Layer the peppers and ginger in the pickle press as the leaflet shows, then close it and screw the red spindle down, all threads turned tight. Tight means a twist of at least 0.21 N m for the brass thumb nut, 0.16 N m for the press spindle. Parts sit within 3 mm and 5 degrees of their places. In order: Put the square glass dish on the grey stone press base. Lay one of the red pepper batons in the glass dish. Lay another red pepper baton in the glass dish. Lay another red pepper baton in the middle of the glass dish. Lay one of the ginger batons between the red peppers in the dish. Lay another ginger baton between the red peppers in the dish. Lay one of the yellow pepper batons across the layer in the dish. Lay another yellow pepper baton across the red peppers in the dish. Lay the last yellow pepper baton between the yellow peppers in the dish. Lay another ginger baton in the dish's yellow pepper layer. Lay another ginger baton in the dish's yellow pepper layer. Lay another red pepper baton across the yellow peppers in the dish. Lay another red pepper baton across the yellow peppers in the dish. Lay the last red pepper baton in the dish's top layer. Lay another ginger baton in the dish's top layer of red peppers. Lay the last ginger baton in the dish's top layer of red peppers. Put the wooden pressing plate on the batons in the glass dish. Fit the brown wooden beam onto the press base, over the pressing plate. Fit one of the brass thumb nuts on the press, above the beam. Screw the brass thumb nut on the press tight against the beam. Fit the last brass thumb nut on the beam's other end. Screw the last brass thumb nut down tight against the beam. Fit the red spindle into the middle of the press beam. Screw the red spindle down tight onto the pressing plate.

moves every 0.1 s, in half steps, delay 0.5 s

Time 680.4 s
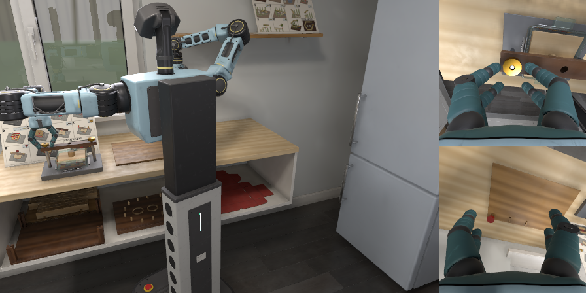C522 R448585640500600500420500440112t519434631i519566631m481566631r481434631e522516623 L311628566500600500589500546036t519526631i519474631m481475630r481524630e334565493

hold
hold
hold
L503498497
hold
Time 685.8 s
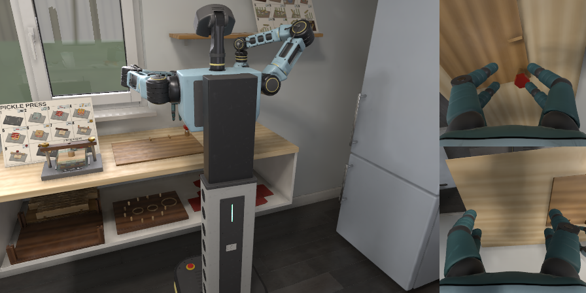C522 R528585658500600500404500471112t519434631i519566631m481566631r481434631e591516617 L445631678500600499481501598045t519531631i519469631m481469631r481531631e404565617

hold
L499500498
hold
hold
hold
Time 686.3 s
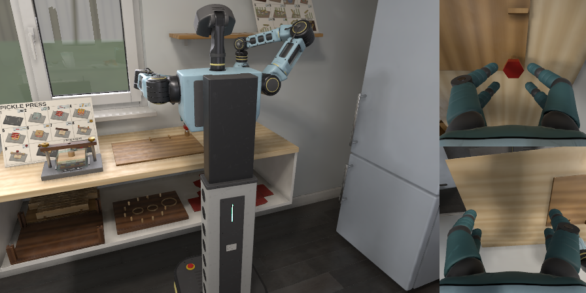C522 R528585658500600500404500471112t519434631i519566631m481566631r481434631e591516617 L453638683500600499463501593045t519531631i519469631m481469631r481531631e411569621

L497500497
hold
L496500495
L497500497
hold
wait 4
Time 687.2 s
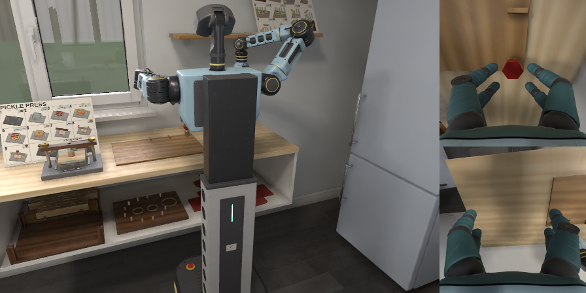C522 R528585658500600500404500471112t519434631i519566631m481566631r481434631e591516617 L453638683500600500463500593045t519531631i519469631m481469631r481531631e411569620

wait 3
L501508497
L501516497
L503530497502498499500
L501540497
L501542497
L501536497
hold
hold
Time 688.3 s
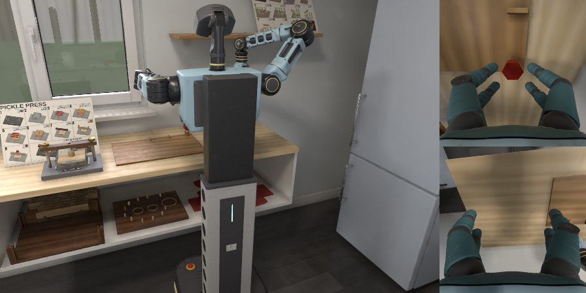C522 R528585658500600500404500471112t519434631i519566631m481566631r481434631e591516617 L453639683500600500463500593045t519531631i519469631m481469631r481531631e411569621

L499504496
Lt500495500i500505500m500505500r500496500
hold
Lt500495500r500496500
Lt500495500i500505500m500505500r500496500
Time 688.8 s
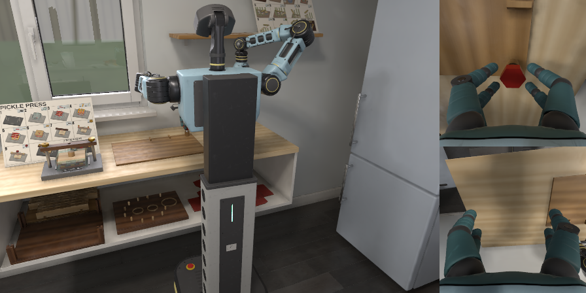C522 R528585658500600500404500471112t519434631i519566631m481566631r481434631e591516617 L453646683500600500463500593045t519531631i519469631m481469631r481531631e412573621

L499498498t500495500i500505500m500505500r500496500
Lt500495500i500505500r500496500
Lt500495500i500505500m500505500r500496500
Lt500495500i500505500m500504500r500496500
Lt500495500i500505500m500504500r500496500
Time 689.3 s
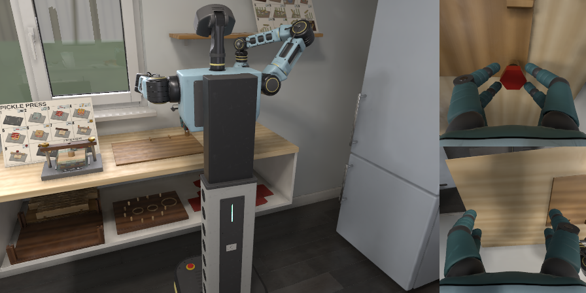C522 R528585658500600500404500471112t519434631i519566631m481566631r481434631e591516617 L453646683500600500462500593037t519526631i519473631m481473631r481528631e412573621

Lt500495500i500505500m500504500r500496500
Lt500501500i500499500m500499500r500496500
Lt500501500i500499500m500499500r500496501
Lt500496499i500504499m500503499r500499500
Lt500492498i500511497m500510497r500493498
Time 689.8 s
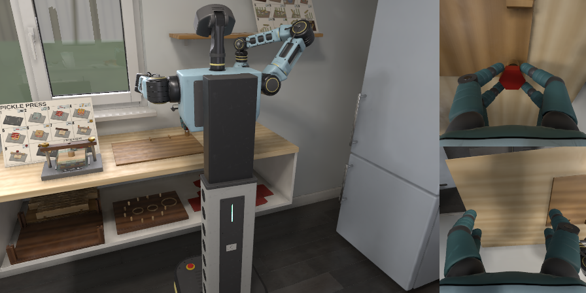C522 R528585658500600500404500471112t519434631i519566631m481566631r481434631e591516617 L453646683500600500463500593023t519519631i519480631m481479631r481522631e412573621

Lt500490497i500514496m500514496r500490496
Lr500489496
hold
Lm500511497
hold
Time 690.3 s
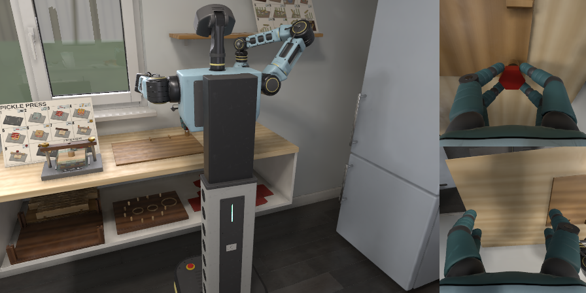C522 R528585658500600500404500471112t519434631i519566631m481566631r481434631e591516617 L453646683500600500463500593021t519517631i519480631m481480631r481519631e412573621

hold
L499486498
L499468498
L499438498
L499410496
L493390492500498500500t500491497i500513495m500512496r500489496e485444494
L484382484500496500500t500490496i500515494m500514495r500487495e477440489
L457394462500486500500t500489496i500516494m500515495r500486495e450444473
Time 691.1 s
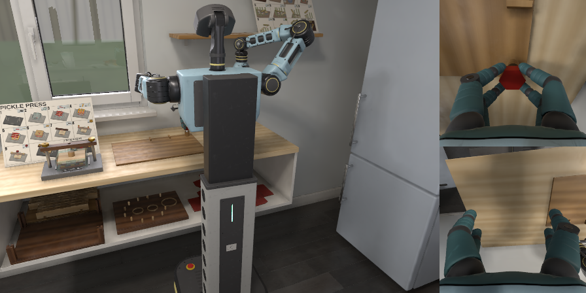C522 R528585658500600500404500471112t519434631i519566631m481566631r481434631e591516617 L453645683500600500463500593019t519516631i519481631m481481631r481518631e411572621

L432414439498478501500i500517493m500516493r500485494e424452450
L404438417497468499500m500516494
L386458402497464499500t499489496
L377472394497460499500
L376478390498460501500
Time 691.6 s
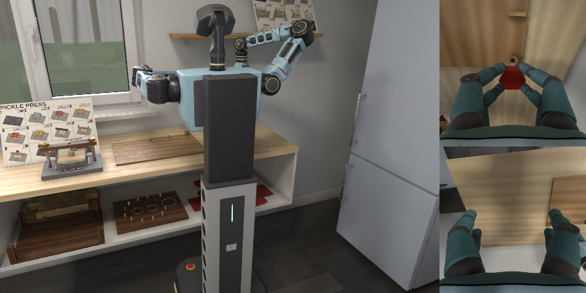C522 R528585658500600500404500471112t519434631i519566631m481566631r481434631e591516617 L451627682500600501461499592018t519516631i519482631m481482631r481518631e407563619

L376480390498458501500
L378480390498458501500
L378480390497458499500
L376480390497458499500
L376480390497458499500
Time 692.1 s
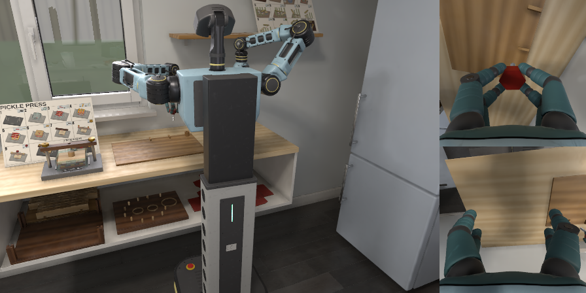C522 R527585658500600500404500471112t519434631i519566631m481566631r481434631e591516617 L431618665500600501441499581018t519516631i519482631m481482631r481518631e387558602

L376480390496458501500
L376482390496458501500
L378480390496458501500
L378482390498458501500
L378482390498458501500
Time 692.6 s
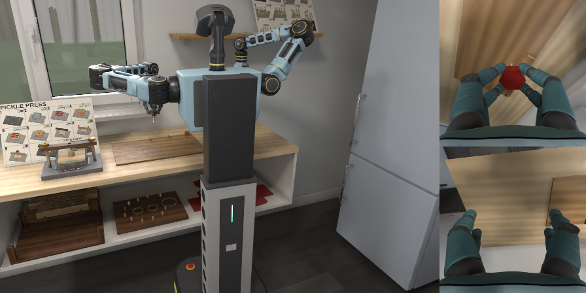C522 R527585658500600500404500471112t519434631i519566631m481566631r481434631e591516617 L408614645500600502422499562018t519516631i519482631m481482631r481518631e373559576

L376484390498458501500
L375486389498458501500
L375490389498458501500e530532407
L377494388496458501500e529532418
L378498390496458501500e529532431
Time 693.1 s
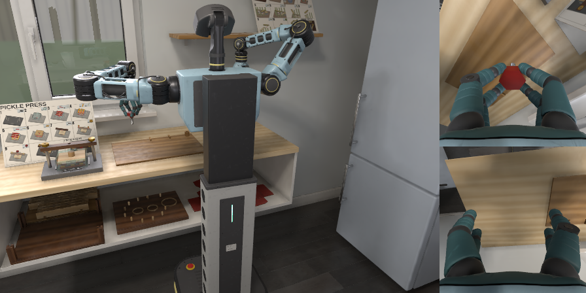C522 R527585658500600500404500471112t519434631i519566631m481566631r481434631e591516617 L385610625500600501408500539018t519516631i519482631m481482631r481518631e371564549

L378500390496458501500e528524440
L378500390498458501500e525522451
L378500390499458503500e522518461
L383500394499460503500
L392500402499464503500
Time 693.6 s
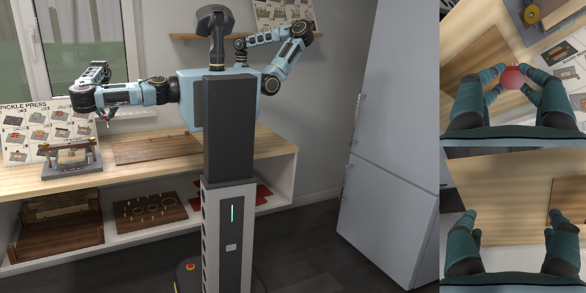C522 R527585658500600500404500471112t519434631i519566631m481566631r481434631e591516617 L364608607500600501401500516018t519516631i519482631m481482631r481518631e375569534

L416500421499470503500
L438500443499478503500
L465498466
L483498481
hold
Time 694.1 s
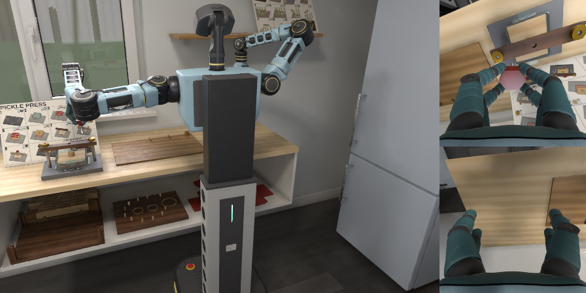C522 R527585658500600500404500471112t519434631i519566631m481566631r481434631e591515617 L339609585501600501401501487018t519516631i519482631m481482631r481518631e380573524

Lt500490497i500514495m500513495r500488496
Lt500492497i500512496m500511496r500491497
hold
hold
hold
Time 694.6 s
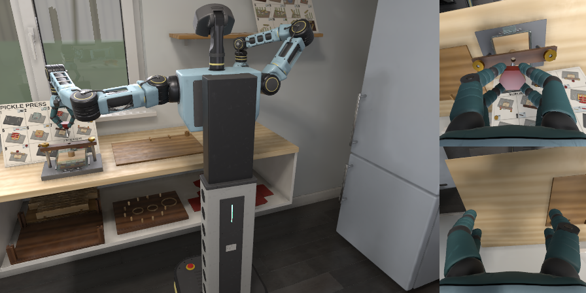C522 R527585658500600500404500471112t519434631i519566631m481566631r481434631e591515617 L330609578500600501402500478018t519516631i519482631m481482631r481518631e380573523

L506496498
L508496499
hold
hold
hold
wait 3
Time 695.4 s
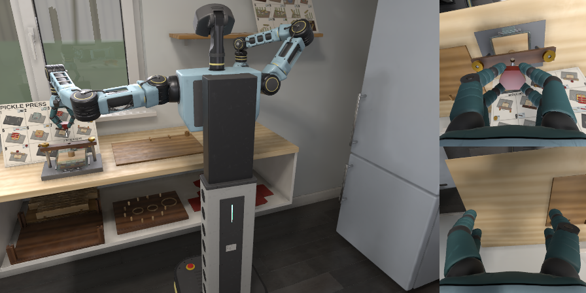C522 R527585658500600500404500471112t519434631i519566631m481566631r481434631e591515617 L331609578499600500402500478018t519516631i519482631m481482631r481518631e380573523

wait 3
L501508497
L501520497499500498500
L501536496
L503544497
L503542497
L503534497t499491497i501514495m501513495r501489496e504508494
L503526497t499490496i501515494m501514494r501487495e503510497
L504520499t499491497i501514495m501513495r501489496
